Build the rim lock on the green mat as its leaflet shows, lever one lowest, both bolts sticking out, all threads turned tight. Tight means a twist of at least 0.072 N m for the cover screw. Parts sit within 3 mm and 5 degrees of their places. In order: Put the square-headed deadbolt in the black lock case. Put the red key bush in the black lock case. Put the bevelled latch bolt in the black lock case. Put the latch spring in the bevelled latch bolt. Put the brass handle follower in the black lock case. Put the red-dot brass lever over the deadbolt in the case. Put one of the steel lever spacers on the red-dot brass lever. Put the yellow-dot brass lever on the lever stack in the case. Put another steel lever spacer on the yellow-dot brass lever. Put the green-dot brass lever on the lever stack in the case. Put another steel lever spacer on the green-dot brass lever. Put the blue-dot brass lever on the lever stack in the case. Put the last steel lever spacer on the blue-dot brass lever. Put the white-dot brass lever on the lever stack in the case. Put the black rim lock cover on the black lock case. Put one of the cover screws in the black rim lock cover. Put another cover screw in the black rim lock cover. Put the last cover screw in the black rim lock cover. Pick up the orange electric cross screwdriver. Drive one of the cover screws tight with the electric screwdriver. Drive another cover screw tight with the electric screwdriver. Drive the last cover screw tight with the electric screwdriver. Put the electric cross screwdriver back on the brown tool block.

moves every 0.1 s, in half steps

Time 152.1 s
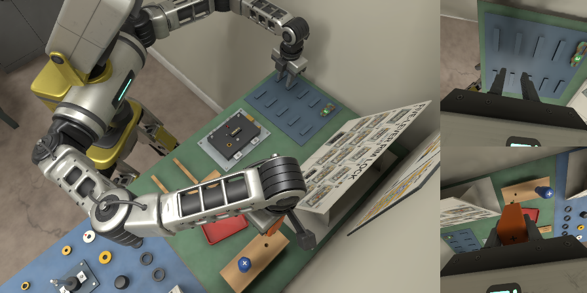C562 R521666291500600500426500433042e453635283 L549712421499600502562502421032e499662471

R479490612e497484506
R478506626e505492511
R477508630
R477506630
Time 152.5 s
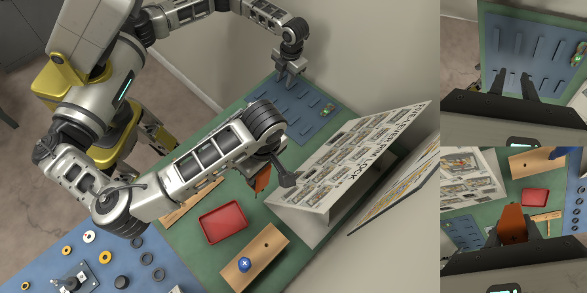C562 R516667318500600499426500433042e454632286 L549712421499600502562502421032e499662471

R477506628
R479506630
R477506630
R477506628
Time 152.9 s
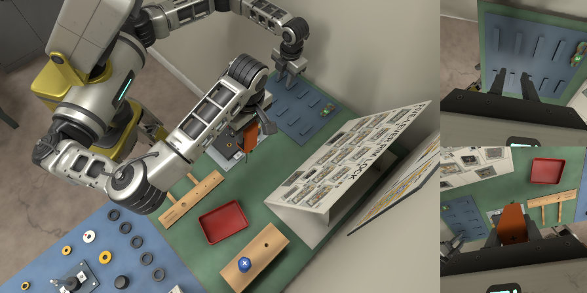C562 R511668346500600500426500433042e460631296 L549712421499600502562502421032e499662471

R478508624e526486569
R481516611
R484526591
R490532553
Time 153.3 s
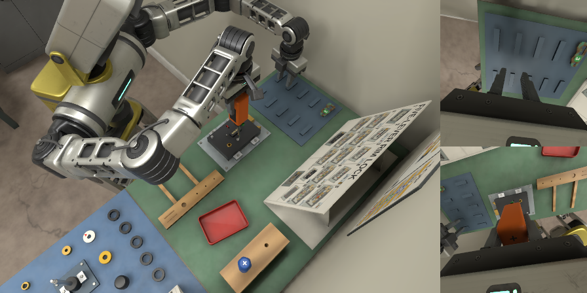C562 R506673368500600500426500433042e465630310 L549712421499600502562502421032e499662471

R496532518
R500520500
hold
hold
hold
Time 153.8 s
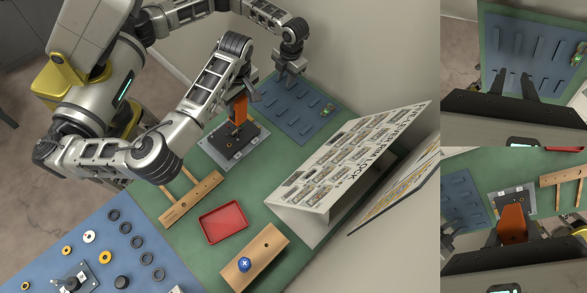C562 R506677369500600500426500433042e466632310 L549712421499600501562502421032e499662471

hold
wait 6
R498502500
R496506502
hold
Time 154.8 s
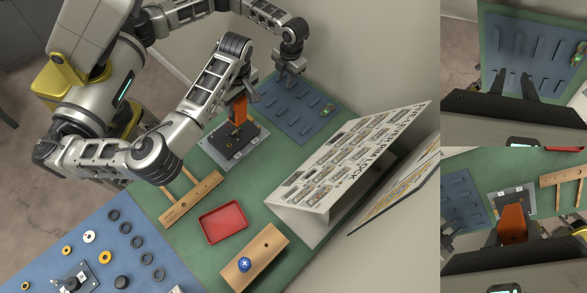C562 R506677369500600500426500433042e466632310 L549712421499600501562502421032e499662471

hold
hold
R500500500
R500502502
R500506502
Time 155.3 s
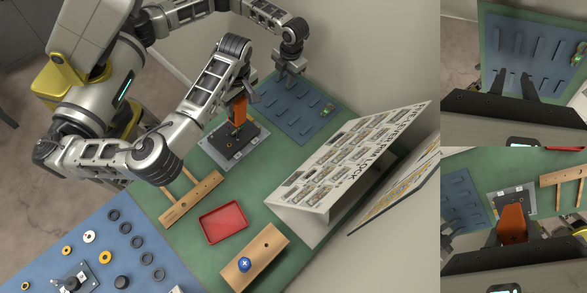C562 R506678369500600500426500433042e466632310 L549712421499600501562502421032e499662471

R500506500
R500506500
R500506500
R500508500
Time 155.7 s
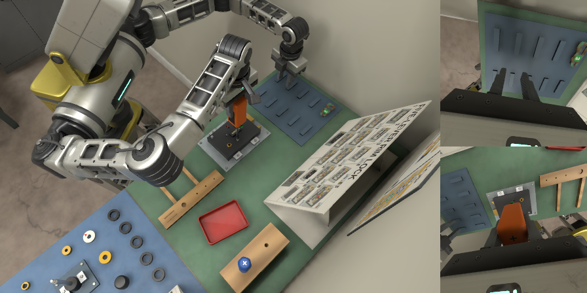C562 R506679369500600500426500433042e467633310 L549712421499600501562502421032e499662471

hold
hold
hold
R500510500
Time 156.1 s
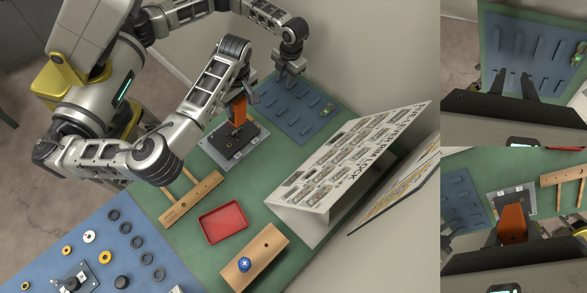C562 R506679369500600500426500433042e467633310 L548712421499600501562502421032e499662471

hold
hold
hold
hold
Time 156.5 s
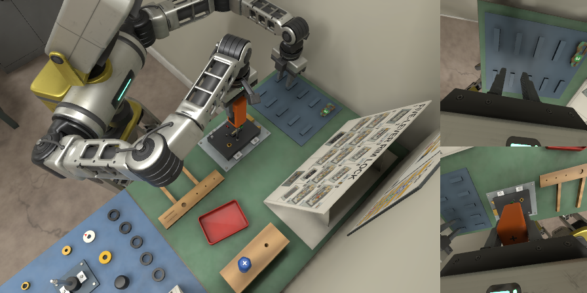C562 R506679369500600500426500433042e467633310 L548712421499600501562502421032e499662471

R500510500
hold
hold
R502510500
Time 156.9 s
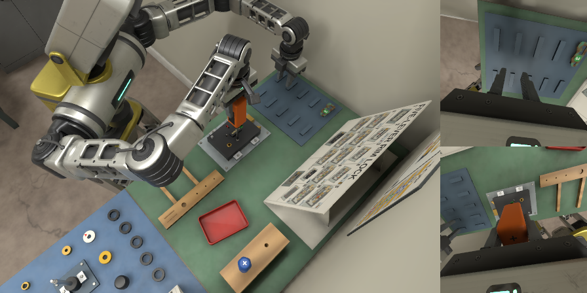C562 R506679369500600500426500433042e467633310 L548712421499600501562502421032e499662471

hold
R500512500
hold
hold
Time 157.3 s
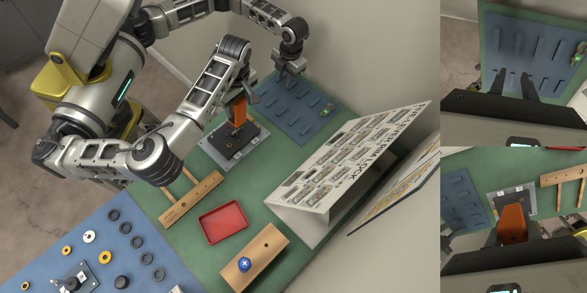C562 R506679369501600500426500433042e467633310 L548712421499600501562502421032e499662471

hold
hold
hold
hold
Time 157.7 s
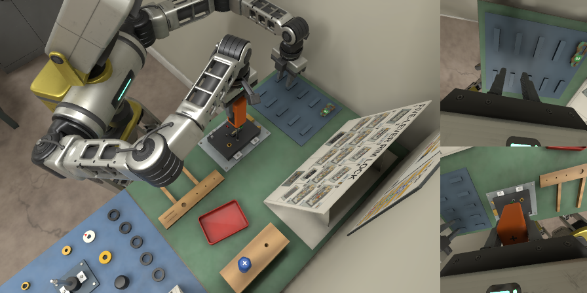C562 R506679370500600500426500433042e467633310 L548712421499600501562502421032e499662471

hold
R502512500
hold
hold
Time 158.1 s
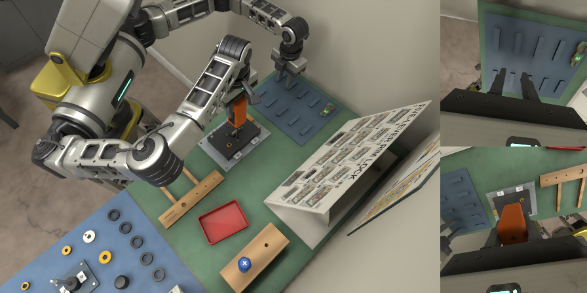C562 R506680370500600500426500433042e467633310 L548712421499600501562502421032e499662471

hold
R500512498
hold
hold
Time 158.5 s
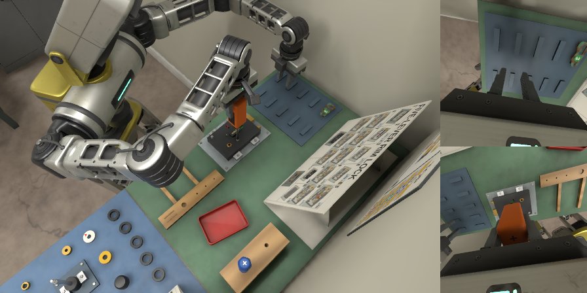C562 R506680369500600500426500433042e467633309 L548712421499600501562502421032e499662471

hold
hold
R500512500
hold
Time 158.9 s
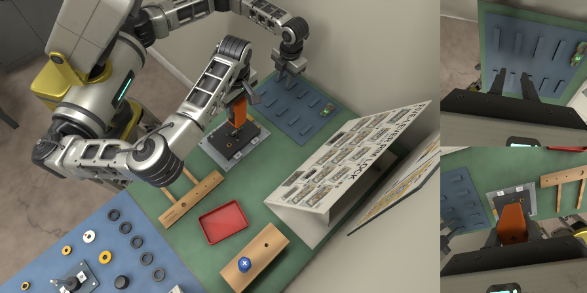C562 R506680369500600500427500432042e467633310 L548712421499600501562502421032e499662471

hold
hold
hold
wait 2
R502498500
